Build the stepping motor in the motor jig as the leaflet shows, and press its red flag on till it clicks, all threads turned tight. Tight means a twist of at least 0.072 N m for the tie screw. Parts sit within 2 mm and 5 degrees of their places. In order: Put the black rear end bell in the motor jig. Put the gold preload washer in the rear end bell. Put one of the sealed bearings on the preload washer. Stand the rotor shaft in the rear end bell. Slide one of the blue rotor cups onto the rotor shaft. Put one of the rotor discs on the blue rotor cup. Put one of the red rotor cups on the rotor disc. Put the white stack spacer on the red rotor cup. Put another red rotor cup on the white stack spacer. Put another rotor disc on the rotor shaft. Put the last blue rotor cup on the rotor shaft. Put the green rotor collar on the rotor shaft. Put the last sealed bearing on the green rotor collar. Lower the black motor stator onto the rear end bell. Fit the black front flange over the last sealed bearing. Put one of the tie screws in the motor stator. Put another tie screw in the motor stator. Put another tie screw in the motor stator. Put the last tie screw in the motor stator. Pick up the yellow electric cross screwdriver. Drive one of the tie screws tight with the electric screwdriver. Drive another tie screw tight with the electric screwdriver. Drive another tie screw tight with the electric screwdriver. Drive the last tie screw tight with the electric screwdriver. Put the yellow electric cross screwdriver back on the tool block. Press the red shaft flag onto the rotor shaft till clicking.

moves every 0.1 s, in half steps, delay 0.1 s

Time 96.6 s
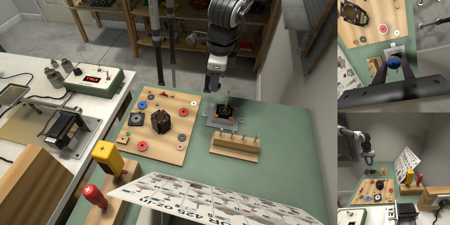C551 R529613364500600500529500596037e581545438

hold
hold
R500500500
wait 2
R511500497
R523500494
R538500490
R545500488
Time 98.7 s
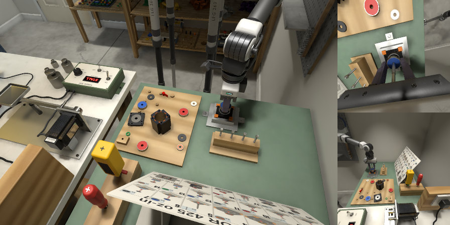C551 R540637361500600500529500596037e585558438

hold
R500502500
hold
hold
R500500500
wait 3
R500500500500500500510
R500500500500500500508
hold
hold
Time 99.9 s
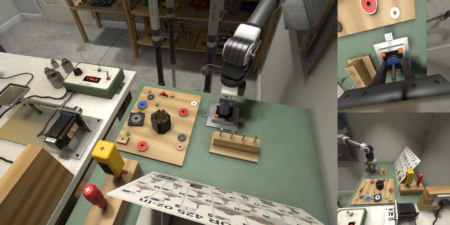C551 R540639361500600500529500596037e585559437

hold
hold
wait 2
R500490500
R500476500
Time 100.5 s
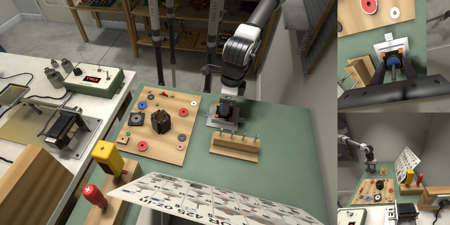C551 R540639361500600500529500596045e585559437

R500448500
R500426500
R500412500
R498414499500502500494
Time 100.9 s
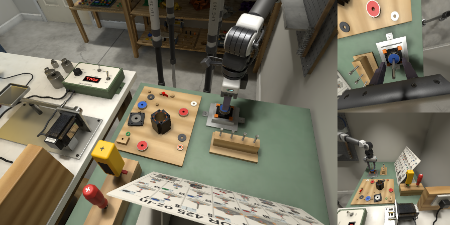C551 R540630361500600500529500596045e584555439

R489430495502506501500
R475450486502514501500
R448476470500528500500
R426498455500542500500
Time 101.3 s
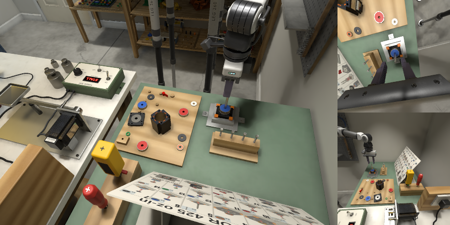C551 R538615360500600500533500594039e582548438

R411518449500550500500
R408530446500554500500
R409542448500554500500
R412554451500550500500
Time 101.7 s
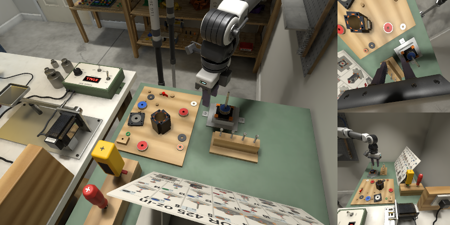C551 R521617350500600500562500579039e575551423

R422566454498540499500
R432572461498530499500
R452572473500516500500
R472566483
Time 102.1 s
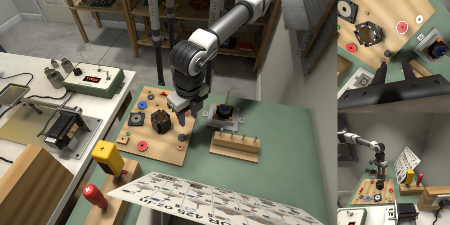C551 R505630341500600500582500557039e565559408

R490550493
R497530497
R500514500
hold
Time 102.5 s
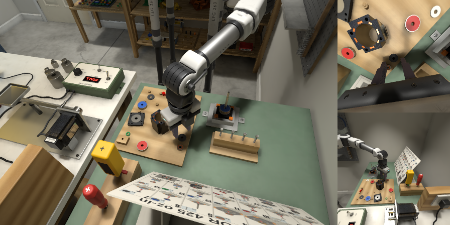C551 R501641339500600501584499555039e561565404

hold
hold
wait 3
R500508500
R501518498
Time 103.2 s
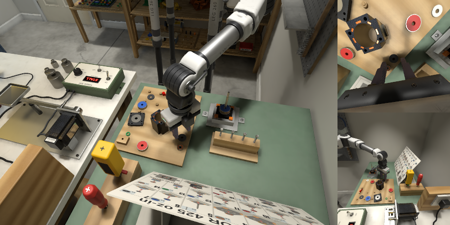C551 R501641339500600500583500555039e562565404

R501530498
R501534498
R500530500
R500520500
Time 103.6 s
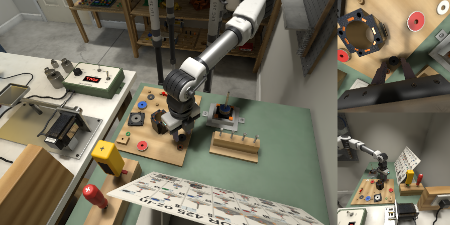C551 R501646339500600501584499555039e561568404

R500510500
hold
hold
R500500500500500500486
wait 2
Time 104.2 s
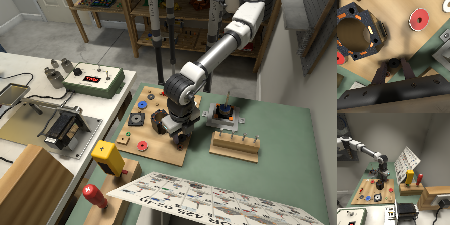C551 R501649339500600500584500555039e561569403

hold
hold
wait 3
R502488501
R504474501
